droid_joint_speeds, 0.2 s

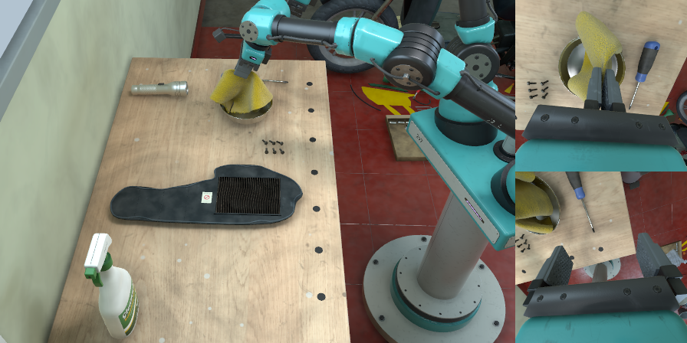R joints 25 2 111 152 -40 18, 467 -462 1097, 30 -17 -94, -49 -87 0, 94. L joints -41 69 44 155 -59 27, 646 -357 1020, 36 -15 -92, -38 -92 0, 5. Camera 988 771 1939, -21 -63 -75, -95 32 0

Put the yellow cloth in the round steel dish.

[0.00, 0.00, 0.00, 0.00, 0.00, 0.00, 0.00, -0.04, -0.29, 0.73, -0.05, 0.30, 0.20, 0.98]
